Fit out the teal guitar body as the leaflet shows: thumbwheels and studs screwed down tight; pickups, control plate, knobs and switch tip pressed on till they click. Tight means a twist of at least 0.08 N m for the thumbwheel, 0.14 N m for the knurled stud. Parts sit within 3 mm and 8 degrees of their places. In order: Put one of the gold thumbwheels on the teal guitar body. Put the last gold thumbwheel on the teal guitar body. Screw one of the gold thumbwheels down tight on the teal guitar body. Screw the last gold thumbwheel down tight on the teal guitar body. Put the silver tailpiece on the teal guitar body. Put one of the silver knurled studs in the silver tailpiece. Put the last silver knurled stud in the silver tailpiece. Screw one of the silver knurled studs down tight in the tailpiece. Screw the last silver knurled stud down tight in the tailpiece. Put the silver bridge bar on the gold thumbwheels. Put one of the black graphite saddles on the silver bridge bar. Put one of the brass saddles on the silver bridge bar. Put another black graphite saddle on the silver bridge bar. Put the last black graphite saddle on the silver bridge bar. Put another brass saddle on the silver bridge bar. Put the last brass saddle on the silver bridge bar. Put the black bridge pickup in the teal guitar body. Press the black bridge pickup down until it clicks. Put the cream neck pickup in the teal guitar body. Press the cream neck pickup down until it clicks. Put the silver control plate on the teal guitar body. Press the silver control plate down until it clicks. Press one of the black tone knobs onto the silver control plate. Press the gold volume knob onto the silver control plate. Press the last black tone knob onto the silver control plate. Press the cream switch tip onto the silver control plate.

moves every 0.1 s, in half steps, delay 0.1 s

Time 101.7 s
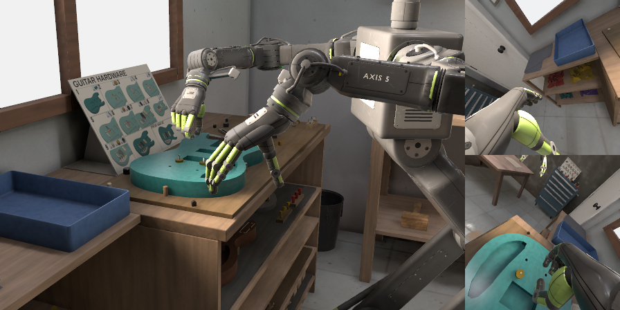C517 R474593589501600500483500402014t517527606i517567608m506543574r490540566l479539559e526545666 L504575466499600500599501514096t515512623i521394624m504394625r487393622l472396602e599533439

R517502496500422500500
R515504496500422500500e472498436
R515504496500422500500
R515506496500424502500
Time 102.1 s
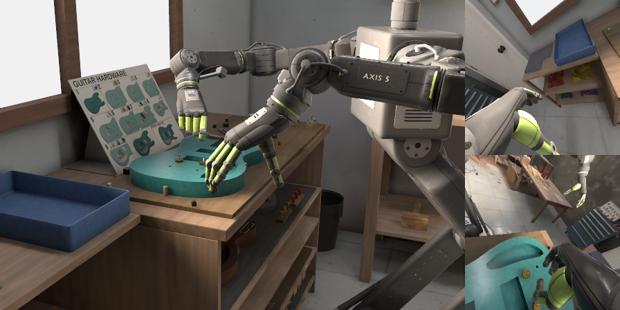C517 R476594588501600500539500408014t517527606i517567608m506543574r490540566l479539559e520546653 L504576466499600500599501514096t515512623i521394624m504394625r487393622l472396602e599533439

R515514496500424502500
R514524498502428500500
R510536499502450500500
R506544501500476500500
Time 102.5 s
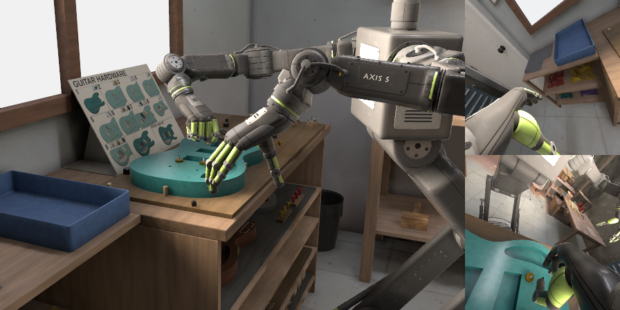C517 R479598586501600500581499441014t517527606i517567608m506543574r490540566l479539559e517547639 L504575466499600500599501514096t515512623i521394624m504394625r487393622l472396602e599533439

R502536502
R502522502
R502510502
hold
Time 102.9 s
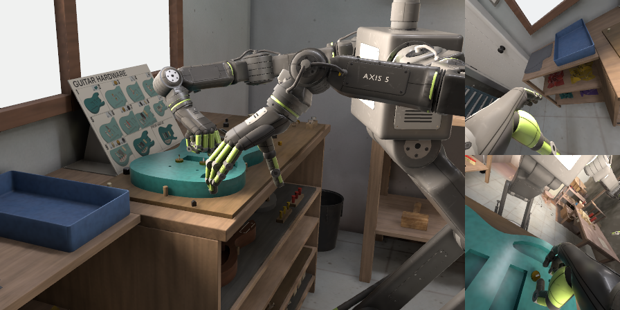C517 R480605586501600500584499446014t517527606i517567608m506543574r490540566l479539559e517550637 L504575466499600500599501514096t515512623i521394624m504394625r487393622l472396602e599533439

hold
R502508502
R502520502e497500492
R502524500e499504490
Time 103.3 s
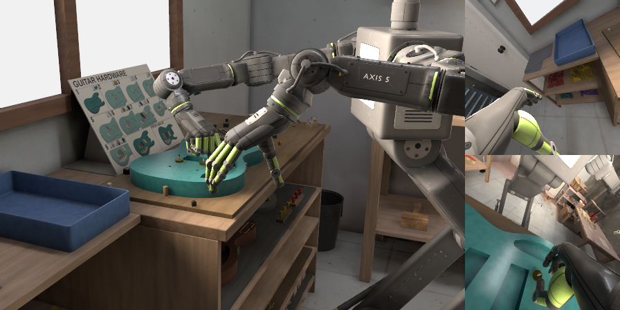C517 R480608586501600500584499446014t517527606i517567608m506543574r490540566l479539559e517551636 L504575466499600500599501514096t515512623i521394624m504394625r487393622l472396602e599533439

R502518500
R502512500
R502506502
hold
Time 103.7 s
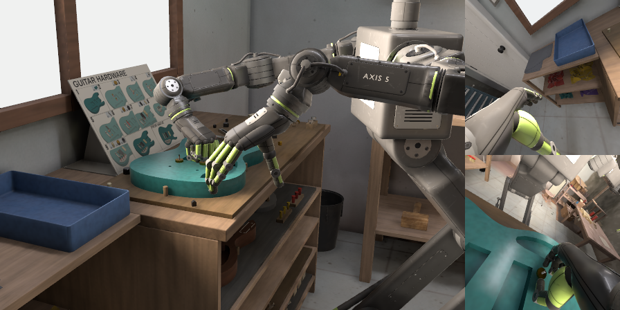C517 R479611586501600500584499446014t517527606i517567608m506543574r490540566l479539559e517552635 L504575466499600500599501514096t515512623i521394624m504394625r487393622l472396602e599533439

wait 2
Rt501505500i501495500
hold
Ri501495500
Rt500498500i500495500
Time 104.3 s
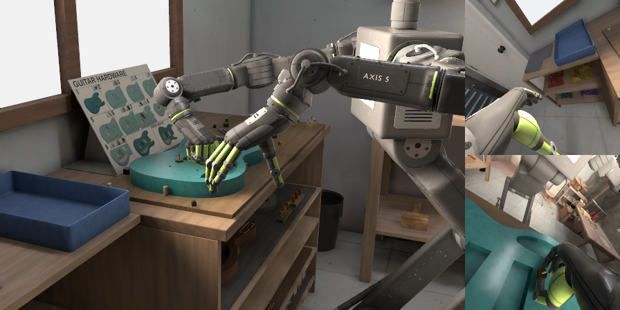C517 R479611586501600500584499446009t517529607i518563608m506543574r490540566l479539559e517552635 L504575466499600500599501514096t515512623i521394624m504394625r487393622l472396602e599533439

Rt500501498i500497498
Rt501505497i501494496m500500497r500500497l500500498
R502500502i501495497l501500497
Rt500503499i500498499m500500497r500500497
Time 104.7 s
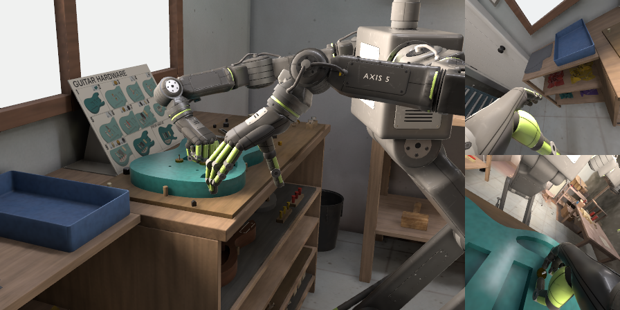C517 R479611586501600500584499446008t518529606i518562607m506543573r490540565l479539558e517552635 L504575466499600500599501514096t515512623i521394624m504394625r487393622l472396602e599533439

R504500503500512500500m500500497r500500497l501501497
R502500502500536500500t500503499i501496498m500500497r500500497
R502500502500566500500t500504498i501495497m500500497l500500498
R502500502500594500500i501494497m500500497r500501497l500500498e529512605
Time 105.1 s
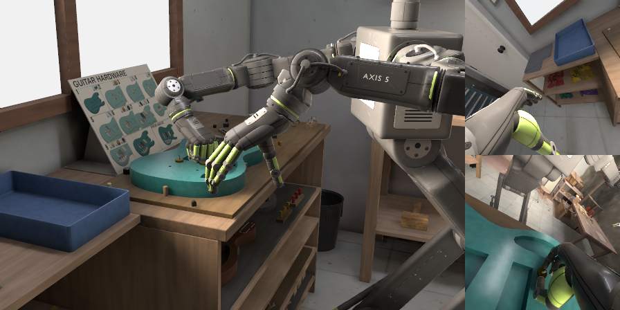C517 R479611586501600501573500432007t517530606i518562607m506543569r490540561l479540555e519554644 L504576466499600500599501514096t515512623i521394624m504394625r487393622l472396602e599533439

R502500502500608500500t501505497i501493497m500500497l500500498
R502498502498608500500t501506497m500500497r500501497l500501498
R502498502498602502500m500500497l500501498
R502498502498590502500m500501498r500501498e526480560
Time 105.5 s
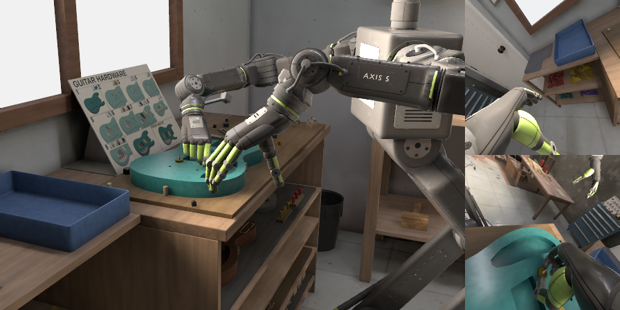C517 R479611587501600501505501400007t517531606i518562607m506544565r490541558l479540552e527554665 L504575466499600500599501514096t515512623i521394624m504394625r487393622l472396602e599533439

R502498500498580500500m500501498l500501499
R502498500498576500500e513488526
R502498500500574500500m500501499r500501499
R502498500500574500500
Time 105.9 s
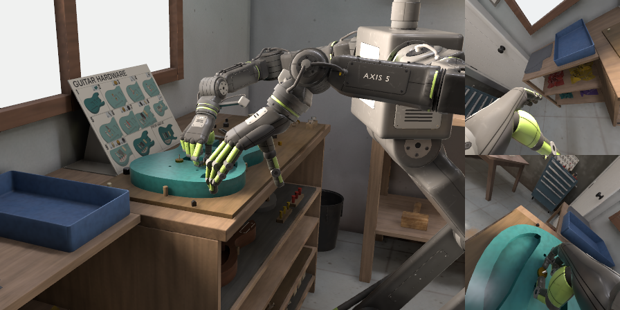C517 R479611587502600500448501415007t517531606i518562607m506545563r490542556l478541551e530551671 L504576466499600500599501514096t515512623i521394624m504394625r487393622l472396602e599533439

R502498500500574502500
R502498500500582502500
R502498500502592500500
R500500500502602500500
